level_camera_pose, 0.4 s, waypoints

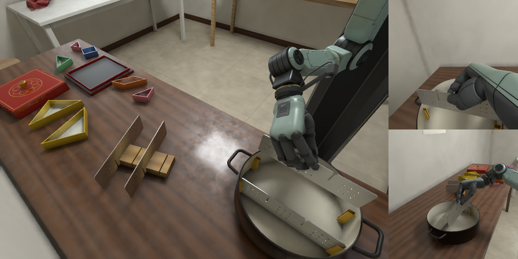R 272 428 271, 47 70 -54, -67 -12 -74, 0, tips 20 49 148, 27 65 151, 5 64 149, -16 63 145. Base. Camera 596, -2 75 67, 100 3 0
R568607318547570446433488426000t500500500i500500500m500500500r500500500 B500500500

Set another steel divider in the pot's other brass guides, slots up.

R569608317547570447434488425000t501516494i500492497m500498498r500499499
